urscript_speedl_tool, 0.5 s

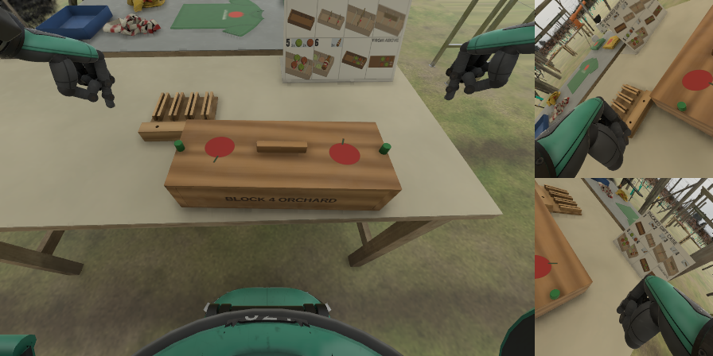R 369 248 365, 1 100 -1, -41 1 91, 0, tips 21 44 80, 18 48 125, 6 43 74, -10 40 66, -22 39 60. L -314 253 348, -2 100 -3, -41 -4 -91, 0, tips 21 -44 80, 18 -47 124, 6 -44 74, -10 -40 66, -22 -38 60. Base. Head 0 49. Camera 451, 0 83 55, 100 0 0

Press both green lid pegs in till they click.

speedl(in_tool([-0.032, 0.001, -0.007, 0.00, 0.01, 0.12]), a=5) # right
rq_move(255) # right
set_thumb([0.000, 0.000, 0.000]) # right
set_index([0.000, 0.000, 0.000]) # right
set_middle([0.000, 0.000, 0.000]) # right
set_ring([0.000, 0.000, 0.000]) # right
set_little([0.000, 0.000, 0.000]) # right
speedl(in_tool([-0.026, 0.004, -0.008, 0.00, 0.01, -0.09]), a=5) # left
rq_move(255) # left
set_thumb([0.000, 0.000, 0.000]) # left
set_index([0.000, 0.000, 0.000]) # left
set_middle([0.000, 0.000, 0.000]) # left
set_ring([0.000, 0.000, 0.000]) # left
set_little([0.000, 0.000, 0.000]) # left
set_base([0.000, 0.000, 0.000])
set_head([0.00, 0.00])
